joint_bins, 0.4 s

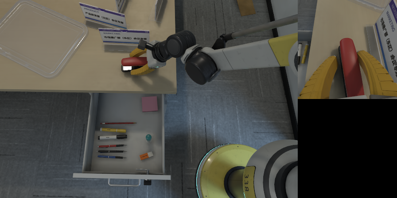R joints 48 50 148 26 58 -65, 575 -454 257, 63 -14 -77, 8 -97 24, 50. Torso joints 33. Camera 495 -29 1028, 2 -34 -94, -100 -2 -1

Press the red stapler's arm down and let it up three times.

129 122 128 127 126 130 129 128
